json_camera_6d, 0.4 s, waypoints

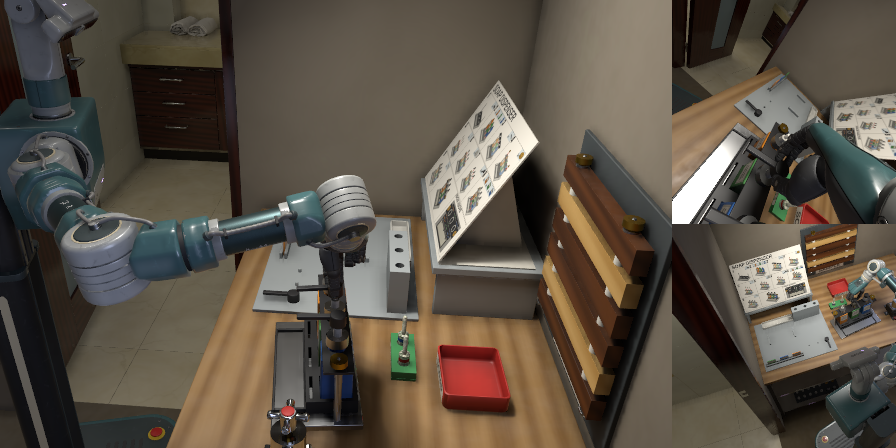R -3 100 1002, 1 88 48, -4 -48 88, 16, tips 15 30 124, 23 60 125, 5 61 125, -10 43 56, -22 42 51. Base. Camera 750, 2 -88 -47
{"arm": {"position": [-0.003, 0.100, 1.002], "rotation": [-0.999, 0.030, -0.027, -0.038, -0.482, 0.875], "gripper": 0.016, "thumb": [0.015, 0.030, 0.124], "index": [0.023, 0.060, 0.125], "middle": [0.005, 0.061, 0.125], "ring": [-0.010, 0.043, 0.056], "little": [-0.022, 0.042, 0.051]}, "base": [0.000, 0.000, 0.000]}

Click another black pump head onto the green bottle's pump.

{"arm": {"position": [-0.004, 0.113, 1.008], "rotation": [-0.999, 0.019, -0.036, -0.040, -0.475, 0.879], "gripper": 0.002, "thumb": [0.018, 0.060, 0.112], "index": [0.021, 0.046, 0.120], "middle": [0.005, 0.046, 0.118], "ring": [-0.010, 0.043, 0.056], "little": [-0.021, 0.042, 0.051]}, "base": [0.000, 0.000, 0.001]}
